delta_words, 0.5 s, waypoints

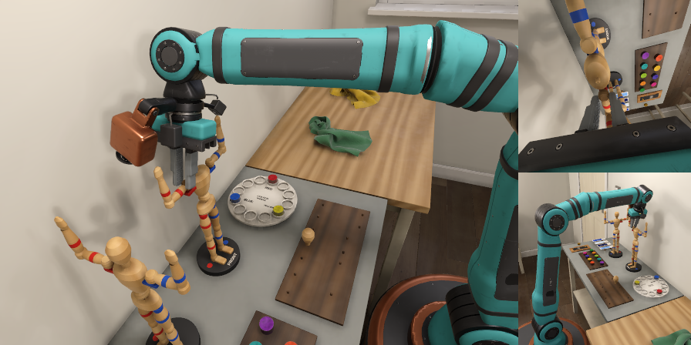R -169 379 454, -14 94 -31, 91 0 -42, 18. Camera 679, -4 63 78, 100 7 0

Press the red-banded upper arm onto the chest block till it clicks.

R down 13 close 18
